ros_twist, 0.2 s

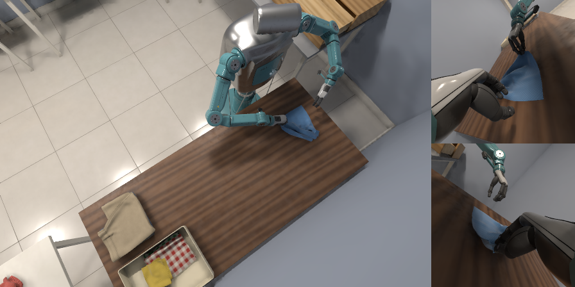R 429 -61 63, 18 32 -93, 44 82 37, 0, tips 15 36 125, 21 48 125, 6 48 125. L 445 206 84, 13 -24 -96, -48 83 -28, 30, tips 15 -24 124, 21 -70 126, 4 -70 125. Base. Camera 650 -747 1487, -24 17 -96, 57 82 0

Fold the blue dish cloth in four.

right_twist: {linear: {x: 0.000, y: 0.000, z: 0.000}, angular: {x: 0.00, y: 0.00, z: 0.00}}
right_gripper: {position: 0.000}
right_thumb: {thumb_x: 0.000, thumb_y: 0.000, thumb_z: 0.000}
right_index: {index_x: 0.000, index_y: 0.000, index_z: 0.000}
right_middle: {middle_x: 0.000, middle_y: 0.000, middle_z: 0.000}
left_twist: {linear: {x: -0.065, y: -0.105, z: -0.047}, angular: {x: 0.42, y: 0.32, z: 0.40}}
left_gripper: {position: 0.030}
left_thumb: {thumb_x: 0.000, thumb_y: 0.000, thumb_z: 0.000}
left_index: {index_x: 0.000, index_y: 0.000, index_z: 0.000}
left_middle: {middle_x: 0.000, middle_y: 0.000, middle_z: 0.000}
cmd_vel: {linear: {x: 0.000, y: 0.000}, angular: {z: 0.00}}
